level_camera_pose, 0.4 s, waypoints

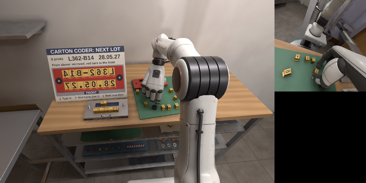R 108 549 521, 2 100 3, -28 4 -96, 17, tips 29 33 177, 30 80 178, 9 62 105, -14 57 94, -31 56 87. Base. Camera 593, 0 68 73, 100 0 0
R527637380502600503472504404017t500500500i500500500m500500500r500500500l500500500 B500500500

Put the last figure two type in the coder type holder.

R527638380501600504472504404017m500499500
